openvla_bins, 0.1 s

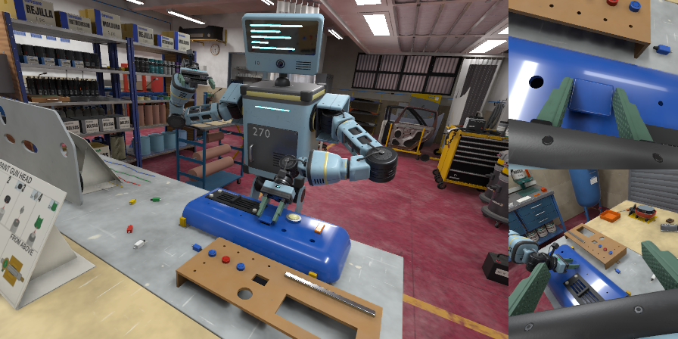R -223 -341 1010, 35 59 -72, -90 2 -43, 110. L 45 160 866, -42 81 -40, -86 -22 45, 49. Base. Camera 479, 8 -94 -33

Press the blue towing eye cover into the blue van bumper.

128 128 128 128 128 128 255 128 131 129 128 128 128 90 128 128 128
